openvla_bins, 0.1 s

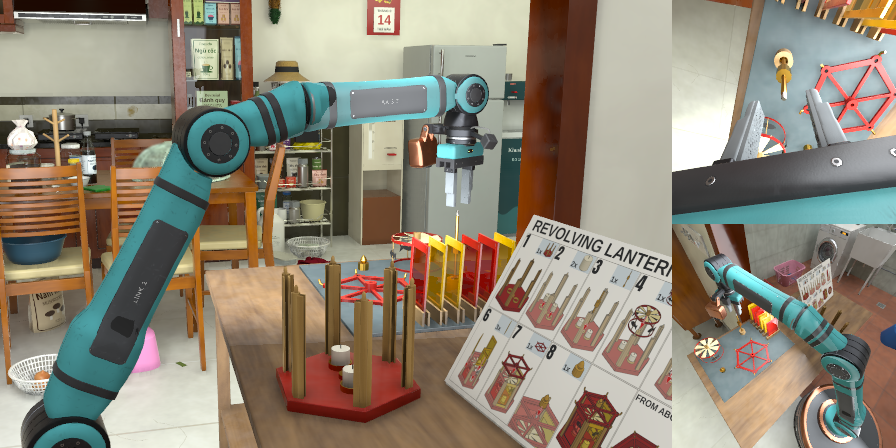R 264 -53 1556, -1 98 21, -70 15 -70, 44. Camera 491, 1 -98 -21

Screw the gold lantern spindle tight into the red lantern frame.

128 142 131 128 128 128 101
